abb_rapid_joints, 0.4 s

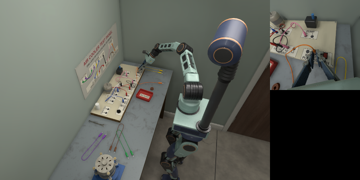R joints 76 78 39 56 -1 50 -91, 524 -483 75, 56 26 -79, 42 -91 1, 11. Torso joints 428. Base. Camera 90 861 1245, 24 -65 -72, -95 -32 -2
MoveAbsJ [76.1,77.7,39.5,56.4,-0.6,49.9,-91.0], vmax, fine, tool0;
g_MoveTo 10.8;
Set_torso [428.3];
Set_base [0.0,0.0,0.0];

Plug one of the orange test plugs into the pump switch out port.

MoveAbsJ [75.9,78.4,39.3,55.8,-0.6,49.8,-91.1], vmax, fine, tool0;
g_MoveTo 0.0;
Set_base [0.0,0.1,0.0];
